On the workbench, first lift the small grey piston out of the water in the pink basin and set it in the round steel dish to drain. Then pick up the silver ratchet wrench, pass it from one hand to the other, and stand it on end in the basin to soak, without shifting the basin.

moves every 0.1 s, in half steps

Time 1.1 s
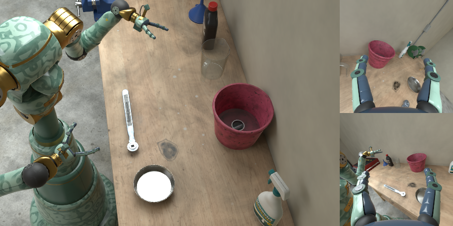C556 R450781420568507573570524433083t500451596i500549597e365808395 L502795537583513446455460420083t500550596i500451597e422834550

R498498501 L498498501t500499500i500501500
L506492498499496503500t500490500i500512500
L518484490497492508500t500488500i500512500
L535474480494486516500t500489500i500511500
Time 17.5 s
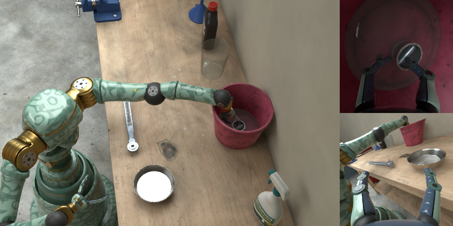C556 R450864420568507573570524433083t500450596i500549597e368895393 L575880498536593498586466463021t500518597i500487597e498847509

L494510502t500497500
Lt500496500
L493510503
L491508504502498504500t500495499
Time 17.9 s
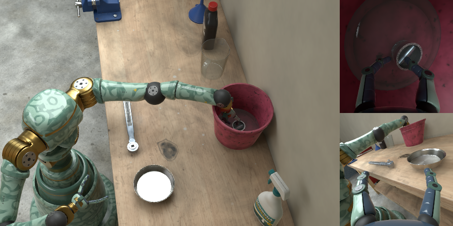C556 R450864420568507573570524433083t500450596i500549597e368895393 L575880498536593498587466463020t500518598i500487597e498847509

L489506505502500506500t500494499
L486506504501500508500t500493499
L485504505501500508500t500491498
L482504503501500508500t500490498
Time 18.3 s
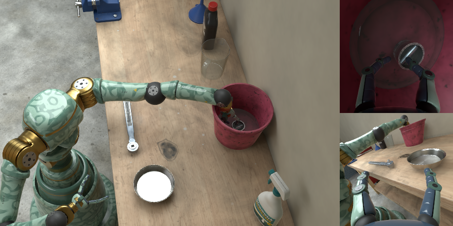C556 R450864420568507573570524433083t500450596i500549597e368895393 L574880499532595499588470463021t500519598i500487597e498847509

L485504505501500508500t500489497
Lt500489497
Lt500490497
Lt500491498
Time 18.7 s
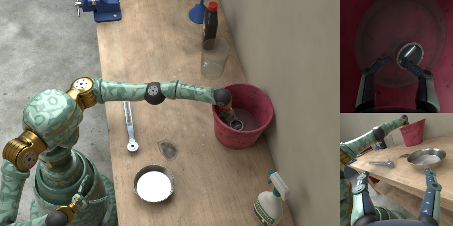C556 R450864420568507573570524433083t500450596i500549597e368895393 L573880499530595499588472463015t500513596i500487597e498846509

hold
hold
L494500501500502500500
L496494500501504497500t500495499
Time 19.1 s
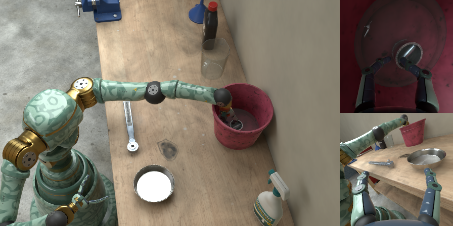C556 R450864420568507573570524433083t500450596i500549597e368895393 L573880499530595499588471462011t500509595i500487597e498846510

L499486498499506494500
L505478496498508490500t500507501i500495500
L508480494499510487500t500512502i500493500
L510486493501514487500t500511501
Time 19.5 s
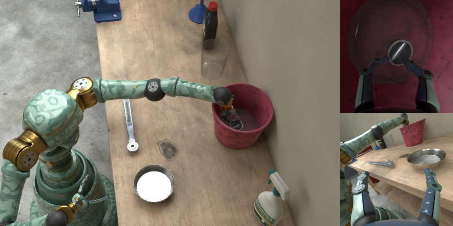C556 R450864420568507573570524433083t500450596i500549597e368895393 L576876498537593496583465457023t500516596i500482597e497844511

L506492498511532491500
L500498500522552495500t500503500
L496500500531572495500
L494498501537584495500
